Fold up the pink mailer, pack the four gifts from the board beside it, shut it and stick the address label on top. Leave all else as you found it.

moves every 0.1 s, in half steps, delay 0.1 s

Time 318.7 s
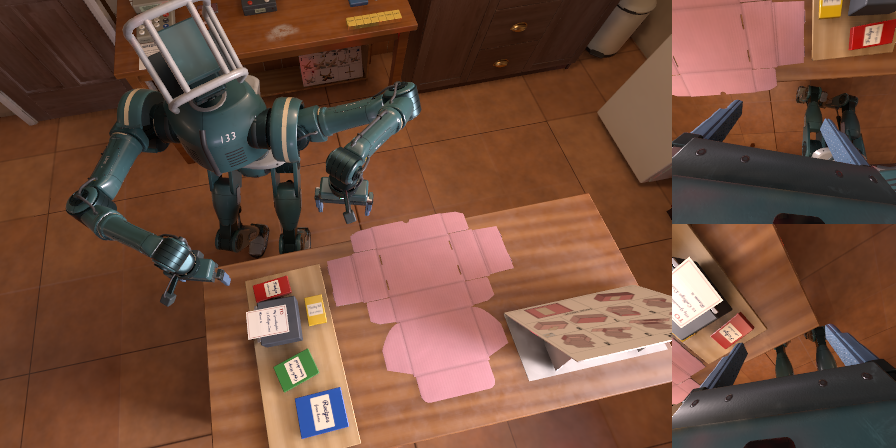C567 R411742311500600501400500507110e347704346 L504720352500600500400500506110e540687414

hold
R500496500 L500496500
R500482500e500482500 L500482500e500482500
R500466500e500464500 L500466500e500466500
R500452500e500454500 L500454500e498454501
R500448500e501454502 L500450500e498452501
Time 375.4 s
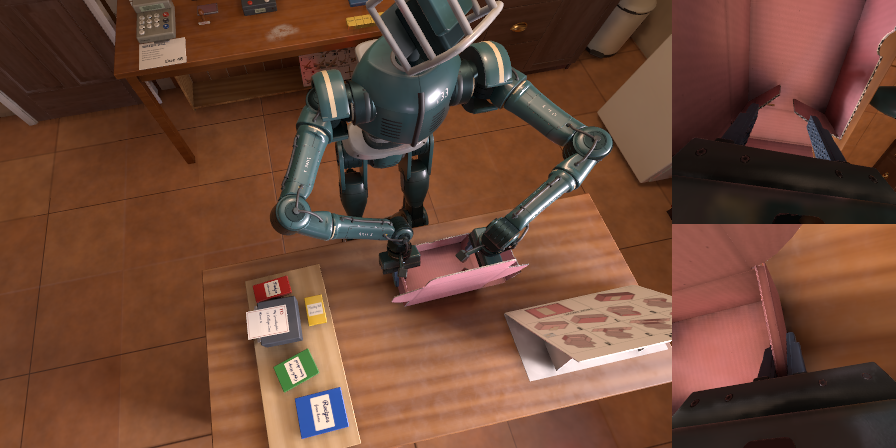C567 R546779319511589456403500476009e472700339 L600765333501600498482502598069e653694384

R501546502
hold
R502542499
hold
hold
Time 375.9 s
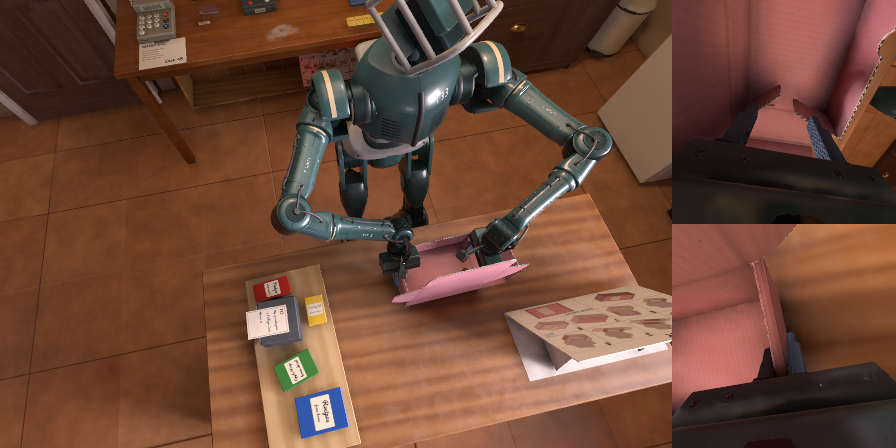C567 R546780319510590458403500476009e472701339 L600765333501600498482502598069e653694384

R502540499499498498514
hold
R500540497498498501500
R497538495495498506490
R494538495493500510492
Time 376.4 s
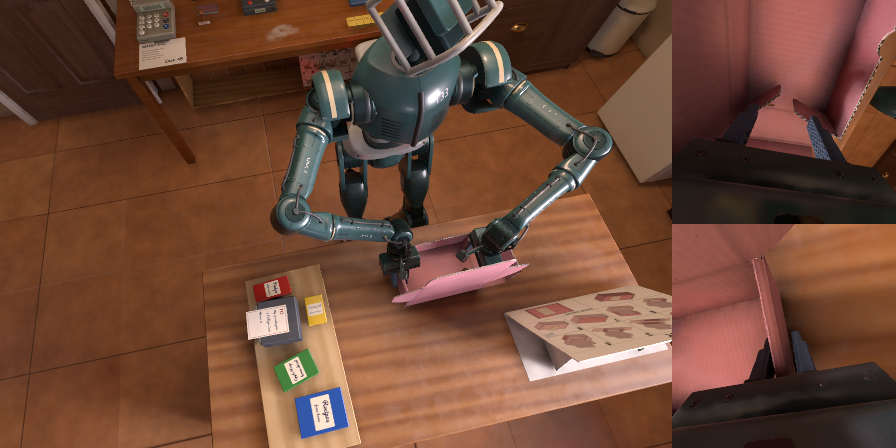C567 R546781320510591460403500474023e472701339 L600765333501600498482502598069e653694384

R493538493491500511500
R490538493491502511506
R490536493490502514500
R490536493490502514509
R493536493
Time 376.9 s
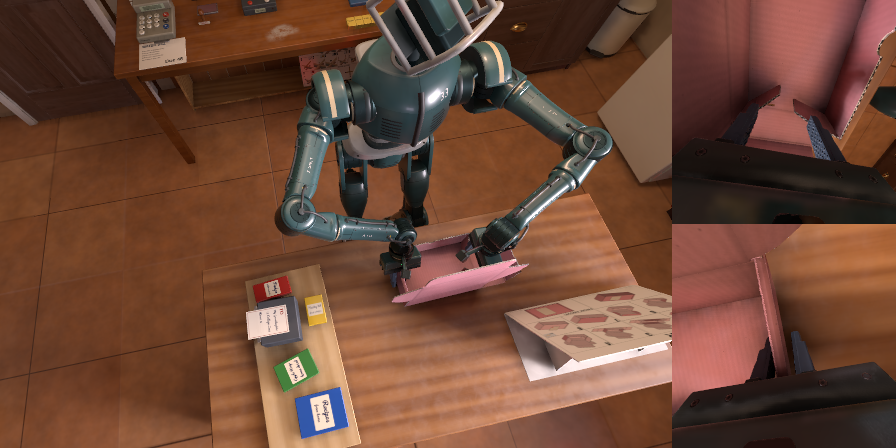C567 R545781319503591458404491474026e475700339 L600765333501600498482502598069e653694384

hold
hold
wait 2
R499526496493502497491
R502514496496502491483
R506506498498502487500
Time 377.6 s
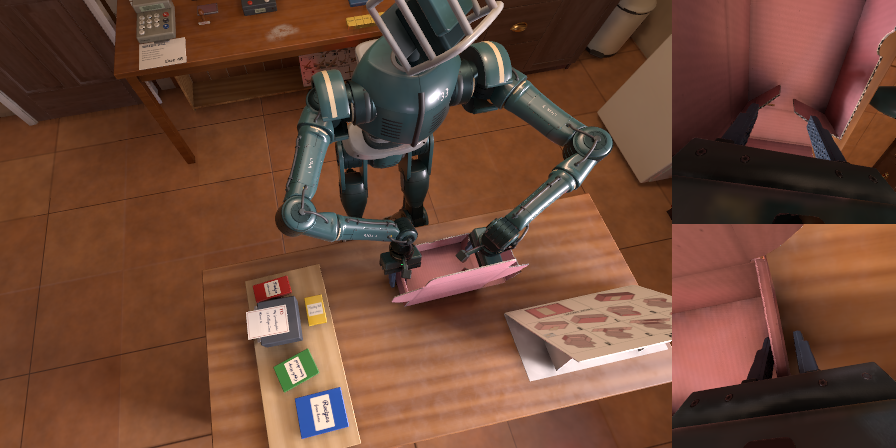C567 R545780319504591458404492474023e475700339 L600765333501600498482502598069e653694384

R508500497497502485500
hold
hold
hold
hold
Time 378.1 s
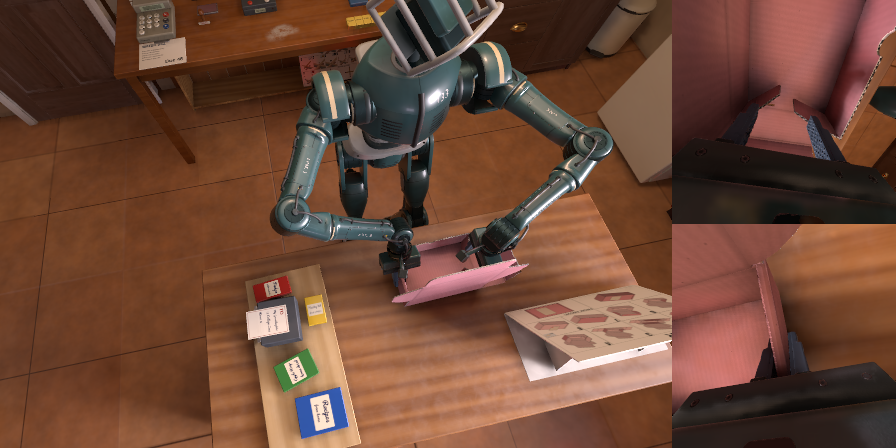C567 R546779319511590458403500475013e471701339 L600765333501600498482502598069e653694384

hold
R502506499500500500486
hold
hold
R502508499
hold
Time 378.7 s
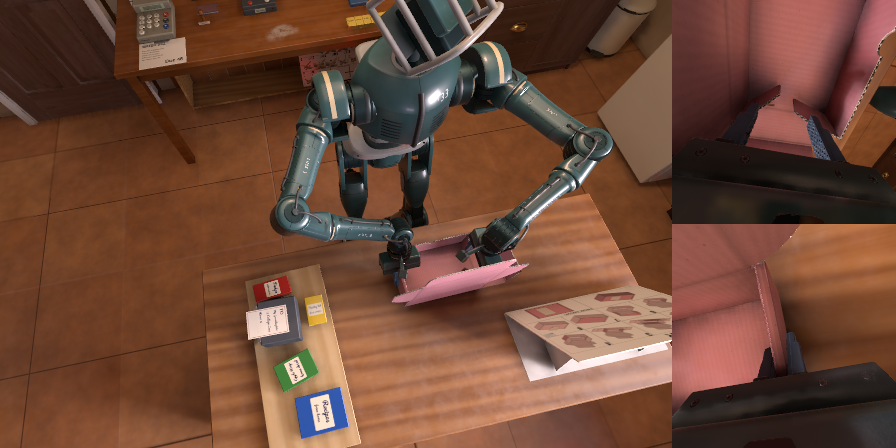C567 R546779319510590458403500476009e471701339 L600765333501600498482502598069e653694384

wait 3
R495506496497498507515
R489504495495498513513e514490495
R487504495494500516500e518490495
R487504495496500512500e515494497
hold
hold
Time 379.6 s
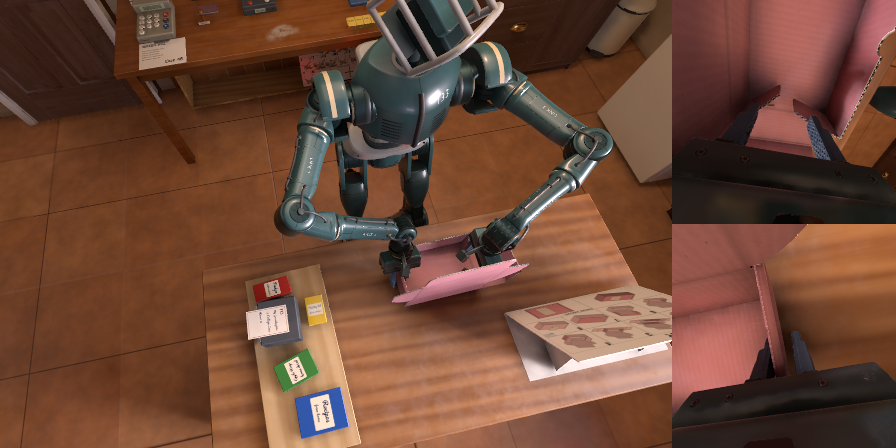C567 R545779319503590456404491475023e475699339 L600765333501600498482502598069e653694384

hold
R492506496
R492508496
R490512497
R490518497
R490526497
R490532497
R489536495
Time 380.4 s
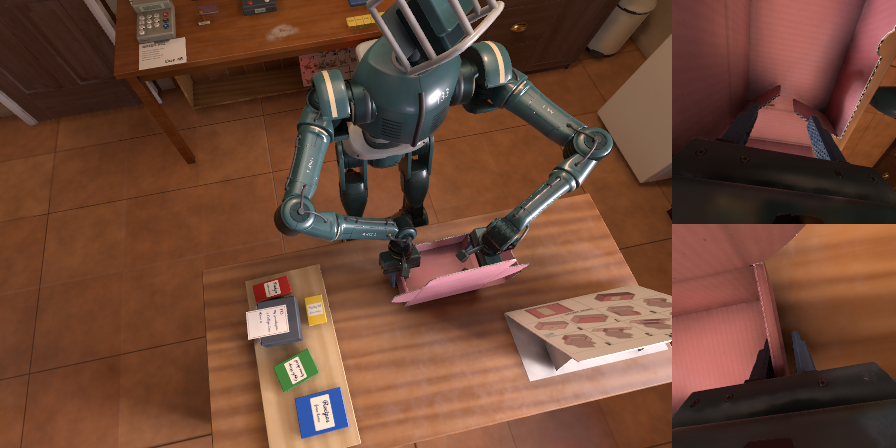C567 R545780319504590456404491475023e474699339 L600765333500600498482502598069e653694384

R489540495
R489540495
hold
hold
L497520507504502502504
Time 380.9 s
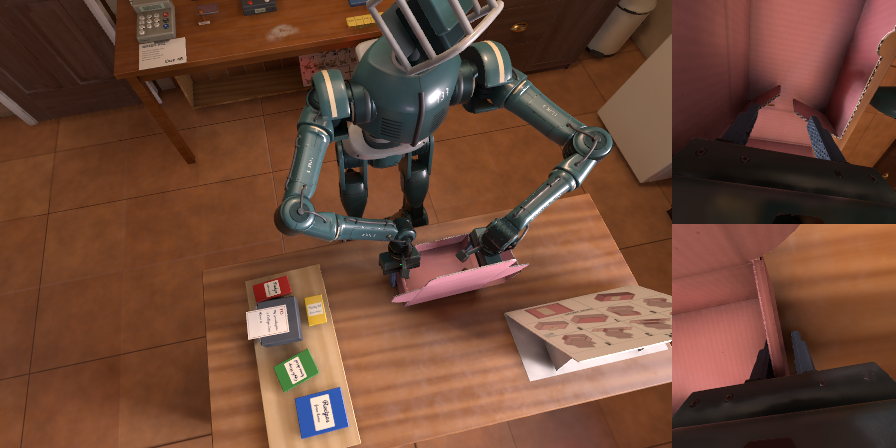C567 R545780319504590457404492474022e474700339 L600765333501600498482502598069e653694384

L497514507504502502508
R490536493 L497510507
L502508506
L501506504
hold
